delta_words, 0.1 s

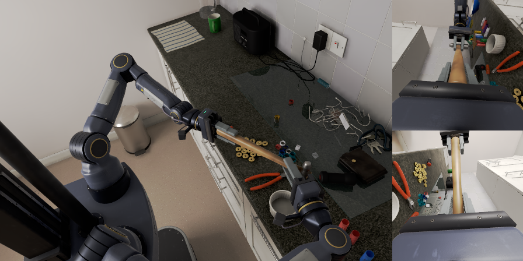R 151 644 442, -19 -1 98, 0 -100 -1, 24. L 12 639 565, 77 1 -64, 0 100 1, 32. Camera 844, -12 72 69, 99 17 0

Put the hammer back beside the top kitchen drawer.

R up 1 tipaway 0 close 24 L right 1 up 1 tipaway 0 open 22
